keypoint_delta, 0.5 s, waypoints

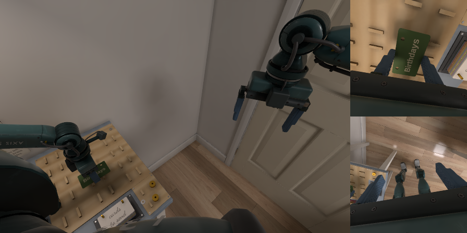R 219 293 299, 0 100 0, 94 0 -35, 110. L -300 556 294, 0 100 1, 65 1 -76, 57. Base. Head 20 43. Camera 628, 0 68 73, 100 0 0

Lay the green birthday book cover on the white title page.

R500500500 L578493410494500506507501491 B500500500 E499500
